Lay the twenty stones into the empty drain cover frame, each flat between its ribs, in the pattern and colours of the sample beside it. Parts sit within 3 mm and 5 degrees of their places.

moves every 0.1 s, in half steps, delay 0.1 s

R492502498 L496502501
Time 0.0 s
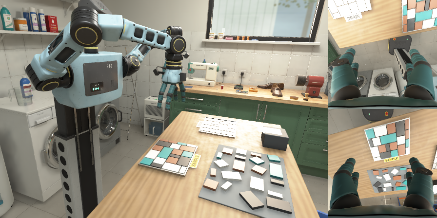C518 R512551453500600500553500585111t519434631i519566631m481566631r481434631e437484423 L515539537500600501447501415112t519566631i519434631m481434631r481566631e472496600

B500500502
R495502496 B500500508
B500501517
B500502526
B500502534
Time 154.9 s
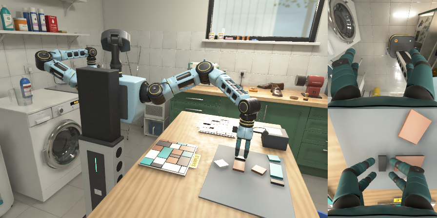C518 R594611460500600500460500408029t519477631i519523631m481523631r481478631e554530520 L376571622499600500594501465112t519566631i519434631m481434631r481566631e321529566

R496530499t500505500i500495500m500496500r500504500
R496520499
R496512499t500505500m500496500r500504500
R496506499t500505500i500495500m500496500r500504500
Rm500496500r500504500
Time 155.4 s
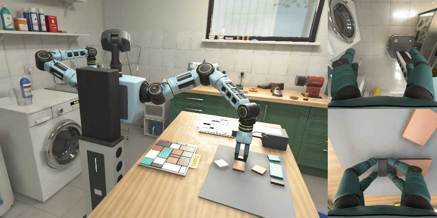C518 R594616460500600500460500408021t519481631i519519631m481519631r481481631e554532519 L376571623499600500594500465112t519566631i519434631m481434631r481566631e321529566

Rt500502499i500497499m500497499r500503499
Rt500508497i500488495m500488496r500511496
Rt500513494i500479490m500480491r500520491
Rt500515494i500477489m500478490r500522490
R496496499
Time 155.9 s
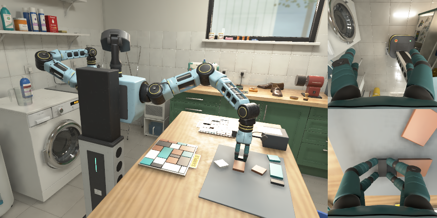C518 R594617460500600500460500408015t519484630i519516630m481516630r481484630e555532519 L376571622499600500594501465112t519566631i519434631m481434631r481566631e321529566

R496480499i500478490
R495466511
R493460533498498501500
R491464564495498503500
R491470593493498502500
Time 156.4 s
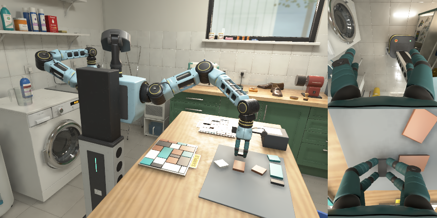C518 R593612463500600499460499408015t519484630i519516630m481516630r481484630e553530522 L376571622499600500594501465112t519566631i519434631m481434631r481566631e321529566

R491476614493498502500
R490482626495498503500
R487486631495498505500
R486490633495498505500
R487492636495498505500
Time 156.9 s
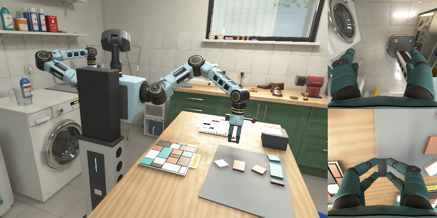C518 R592607487498600493462493408015t519484630i519516630m481516630r481484630e545524542 L376571622499600500594501465112t519566631i519434631m481434631r481566631e321529566

R487496636495498505500
R487498636495498505500
R487502636495498503500
R487504636495498503500
R487506636495498503500
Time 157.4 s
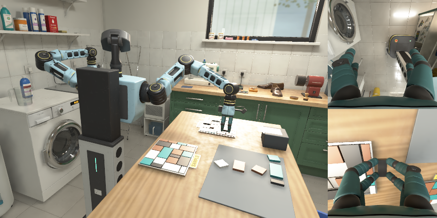C518 R590606516496599488463487408015t519484630i519516630m481516630r481484630e532525561 L376571623499600500594501465112t519566631i519434631m481434631r481566631e321529566

R487508636495498503500
R487512636495498503500
R489514632495498503500
R489518622495498503500
R490520603497500503500
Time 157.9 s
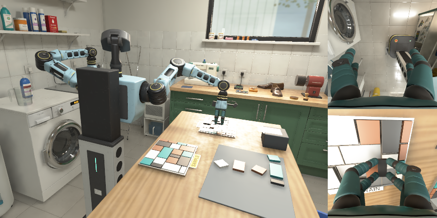C518 R589608544494598483465482408015t519484630i519516630m481516630r481484630e519531573 L376571623499600500594501465112t519566631i519434631m481434631r481566631e321529566

R490522580497500503500
R491520554
R494516528
hold
hold
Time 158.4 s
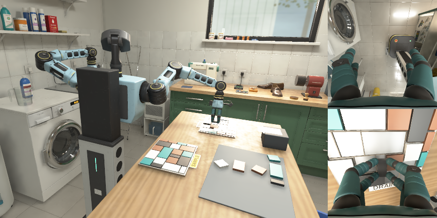C518 R588612558493598480465479409015t519484630i519516630m481516630r481484630e516536577 L376571623499600500594501465112t519566631i519434631m481434631r481566631e321529566

hold
hold
R497504497
R497510497
R497512497
R497512497t500510496i500483493m500484493r500516493
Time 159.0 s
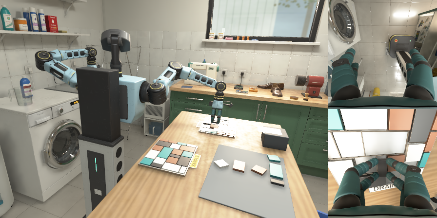C518 R588613558493598481465480408015t519484630i519516630m481516630r481484630e516537577 L376571622499600500594501465112t519566631i519434631m481434631r481566631e321529566

R496510499t500503499i500494498m500494498r500506498
R496508499t500499500i500501500m500501500r500499500
Rt500497500i500503500m500503500r500497500
R496500499500500500500t500497500i500503500m500503500r500497500
hold
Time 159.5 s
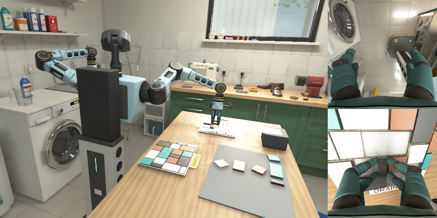C518 R588615558493598481465479408020t519482630i519518630m481518630r481482630e516538577 L376571622499600500594501465112t519566631i519434631m481434631r481566631e321529566

R497496497
Rt500498500i500502500m500502500r500498500
Rt500498501i500503501r500497501
R496500499t500498501m500502501
hold
Rt500499500i500501500
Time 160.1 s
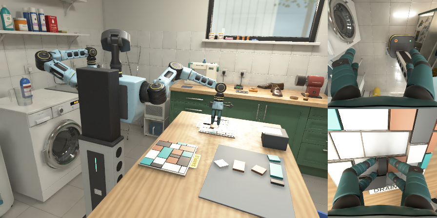C518 R588615558493598481466479408026t519478631i519521631m481521630r481479631e516538577 L376571622499600500594501465112t519566631i519434631m481434631r481566631e321529566

Rm500501500
R496492499
R496478499
R501456488501500498500t500505500i500495500m500495500r500505500
R510434470500498492500m500495500
R524424444501496488500
R538426421502494486500t500504499i500493498m500494498r500507498
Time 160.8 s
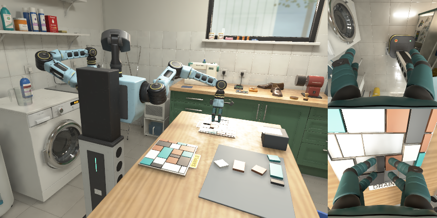C518 R589609556494598481465480408022t519481631i519519631m481520631r481481631e516535576 L376571623499600500594501465112t519566631i519434631m481434631r481566631e321529566

R549438404502494486500t500501500i500499500m500499500r500501500
R556450393502494484500
R558460389502494484500
R558468387502494484500
R558476387500494484500
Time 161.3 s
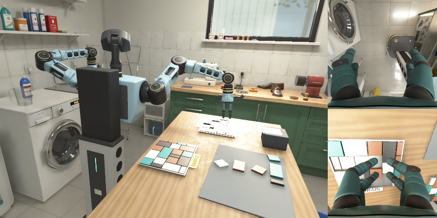C518 R598596540504598483467485407017t519483631i519516631m481517631r481484631e522527569 L376571622499600500594501465112t519566631i519434631m481434631r481566631e321529566

R559484385500494484500
R559488385501494482500
R559494385500494484500
R558496387501494482500
R560500388501494482500
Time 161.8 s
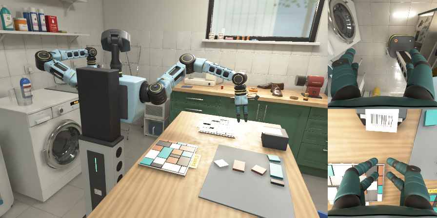C518 R613592514516598485470491405017t519483631i519517631m481517631r481484631e535524556 L376571622499600500594500465112t519566631i519434631m481434631r481566631e321529566

R560504388501494482500
R558506387501494482500
R558508387501494482500
R558508387499494481500
R558510387499494481500
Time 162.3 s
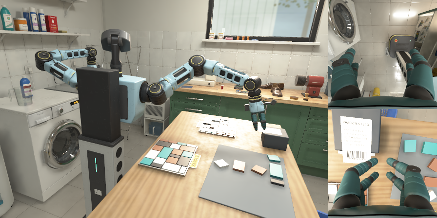C518 R627592490528595488473495404017t519483631i519517631m481517631r481484631e546524538 L376571622499600500594500465112t519566631i519434631m481434631r481566631e321529566

R560510388499494481500
R557512391501494482500
R553512398501494482500
R542514416500496484500
R530516436500496484500
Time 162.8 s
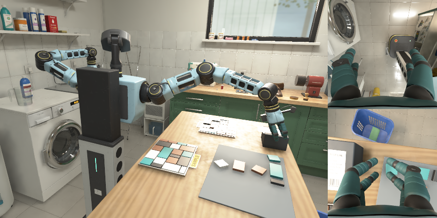C518 R639594469537592489477498403017t519483631i519517631m481517631r481484631e555532516 L376571622500600500594500465112t519566631i519434631m481434631r481566631e321529566

R517524459499496487500
R506538479
R498550493
R496558501
R494550500501500498500
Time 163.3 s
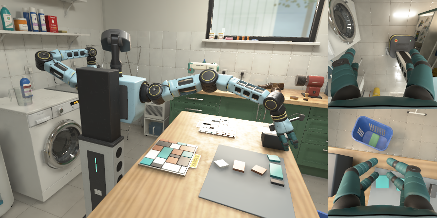C518 R645601458545589490479500402017t519483631i519517631m481517631r481484631e556539507 L376571622499600500594500465112t519566631i519434631m481434631r481566631e321529566

R494534500
hold
hold
hold
hold
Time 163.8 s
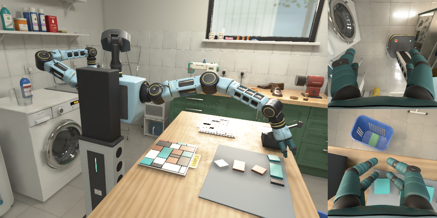C518 R645608458546588490479500402017t519483631i519517631m481517631r481484631e557541506 L376571622499600500594501465112t519566631i519434631m481434631r481566631e321529566

hold
hold
R491502502
hold
hold
R493500502
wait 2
R495514503
R495528503
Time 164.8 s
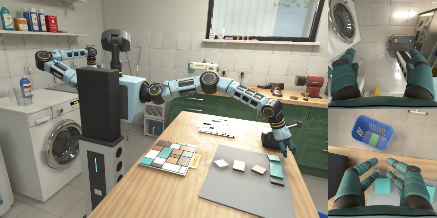C518 R645608458546589490479500402017t519483631i519517631m481517631r481484631e557541507 L376571622499600500594501465112t519566631i519434631m481434631r481566631e321529566

R495536503
R493530502
R482518503
R472508505
R456502511
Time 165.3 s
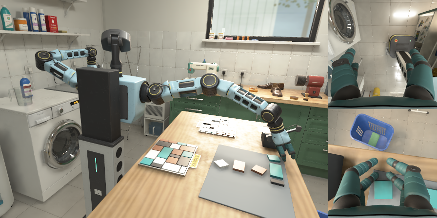C518 R645613458545589490479500402017t519483631i519517631m481517631r481484631e558543506 L376571622499600500594501465112t519566631i519434631m481434631r481566631e321529566

R442500513
R432500514500500500500
R430500514
R428500513
R432498512
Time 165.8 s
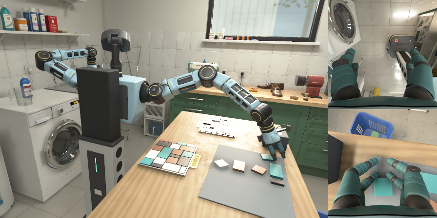C518 R635614461546588490479500402017t519483631i519517631m481517631r481484631e554532512 L376571622499600500594501465112t519566631i519434631m481434631r481566631e321529566

R450484507
R472472505501500504500t500494500i500506500m500506500r500493500
R483470502504500516500t500482500i500518500m500518500r500481500
R482478503507498529500t500482500i500518500m500518500
R474488503508500539500
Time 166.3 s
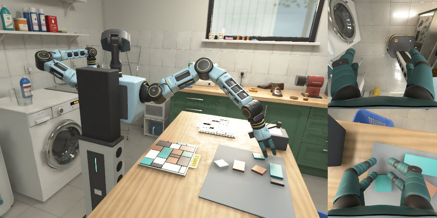C518 R626610463544589491479500402028t519477631i519522631m481522631r481478631e551525515 L376571622499600500594501465112t519566631i519434631m481434631r481566631e321529566

R465494505509500544500t500495500
R462500504509500544500
R462502504509500544500m500501500
R468508504510500540500
R474512503507500535500
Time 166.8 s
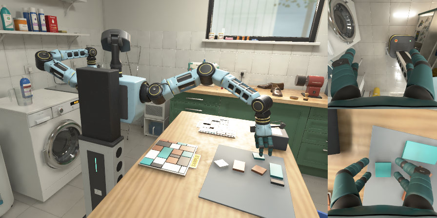C518 R620609464516599497479500402054t519464631i519535631m481535631r481465631e555532515 L376571622499600500594500465112t519566631i519434631m481434631r481566631e321529566

R483512502506500522500
R487508501503500511500
R492504500
hold
hold
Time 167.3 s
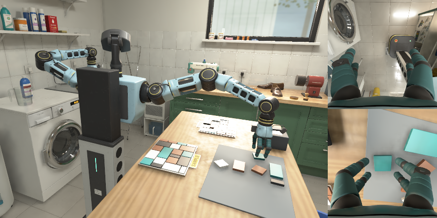C518 R617611465500600500479500402054t519464631i519535631m481535631r481465631e557537511 L376571622499600500594501465112t519566631i519434631m481434631r481566631e321529566

hold
R496516501
R494530500
R494534500
R494530500t500505500i500495500m500495500r500505500
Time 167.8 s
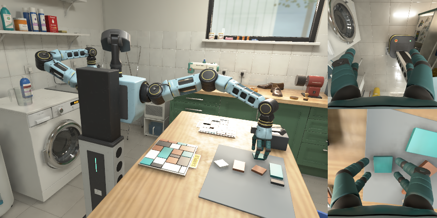C518 R617614465500600500479500402054t519464631i519535631m481535631r481465631e557538511 L376571622499600500594501465112t519566631i519434631m481434631r481566631e321529566

R494520498
R494512498t500505500i500495500m500495500r500505500
Rt500505500i500495500m500495500r500505500
Rt500501500i500499500m500499500r500501500
Rt500507499i500489498m500489498r500511498
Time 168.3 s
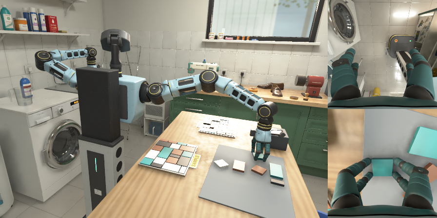C518 R616616465500600500479500402045t519470631i519531631m481531631r481470631e557539510 L375572623499600500594500465112t519566631i519434631m481434631r481566631e321529566

Rt500513497i500480495m500480495r500520495
Rt500517495i500474492m500474492r500526492
hold
R496498501
R496482501
R489468511500502500500
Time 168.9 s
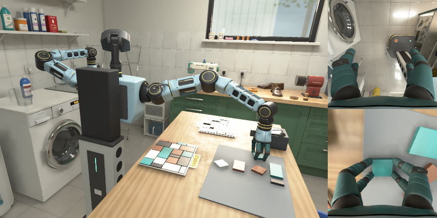C518 R616616465500600500479500402040t519472630i519528631m481529631r481472631e557540510 L376572622499600500594501465112t519566631i519434631m481434631r481566631e321529566

R479460530
R464462556502504499500
R454468583504504499500
R445474603504504499500
R439482614504504501500
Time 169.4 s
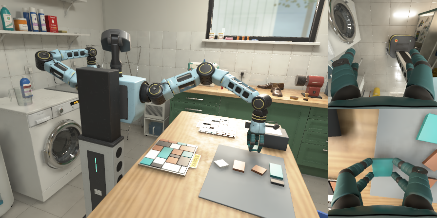C518 R612609475501600501477502403040t519472630i519528631m481529631r481472631e554531519 L376571622499600500594501465112t519566631i519434631m481434631r481566631e321529566

R436486619504504501500
R435490621504506501500
R434492621506506502500
R434494621506504502500
R435498621506504502500
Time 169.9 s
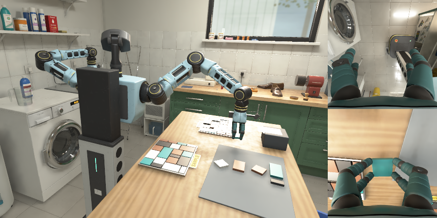C518 R601607497502600503473503404040t519472630i519528631m481529631r481472631e543520539 L376571622499600500594501465112t519566631i519434631m481434631r481566631e321529566

R435500621504504501500
R435504621504504501500
R435506621506504502500
R435508621506504500500
R435510621506504500500
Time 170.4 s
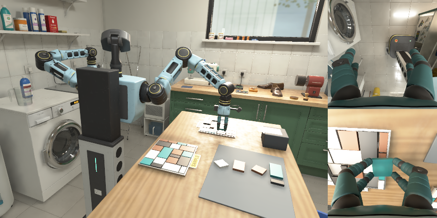C518 R588607523503600506470506405040t519472630i519528631m481529631r481472631e527515555 L376571623499600500594501465112t519566631i519434631m481434631r481566631e321529566

R437512615504506499500
R439516608504506501500
R448520591506504502500
R459522572506504502500
R472520548
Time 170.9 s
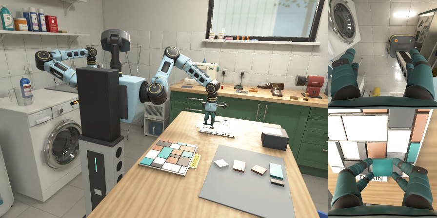C518 R575610548504600508467509406040t519472630i519528631m481529631r481472631e510515565 L376572623499600500594501465112t519566631i519434631m481434631r481566631e321529566

R485514525
R491508510
hold
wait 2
R495502496500502500500
R493504496498502501500
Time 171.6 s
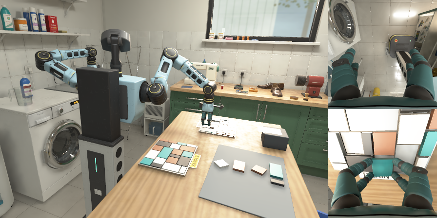C518 R573612553503599510466510407040t519472630i519528631m481529631r481472631e507516567 L376571622499600500594501465112t519566631i519434631m481434631r481566631e321529566

R493510496
R494512498t500511498i500481495m500481495r500518495
R496512499t500504500i500494499m500494499r500506499
R496508499t500499500i500501500m500501500r500499500
Rt500497500i500503500m500503500r500497500
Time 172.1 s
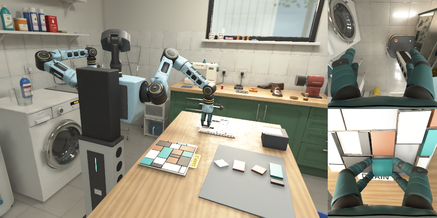C518 R572614553503600509465509407041t519472631i519529631m481529631r481472631e507517568 L376571622499600500594501465112t519566631i519434631m481434631r481566631e321529566

Rt500495500i500505500m500505500r500495500
R497500497
Rm500505500
hold
R496498499m500504500
